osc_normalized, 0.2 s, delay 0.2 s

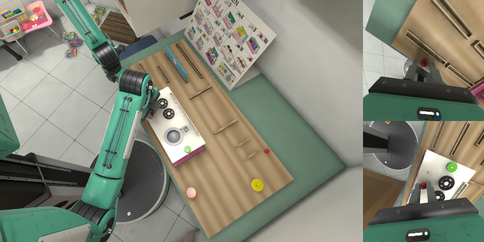R 360 -31 961, 0 0 -100, 89 45 0, 17. L 344 240 836, 0 0 -100, 41 -91 0, 33. Base. Camera 321 -348 1620, 16 32 -93, 81 -58 -6

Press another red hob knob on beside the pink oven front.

[-0.003, -0.003, -0.027, 0.000, 0.000, 0.000, 1.00, -0.004, 0.002, -0.005, 0.000, 0.000, 0.000, 0.39, 0.000, 0.000, 0.000]
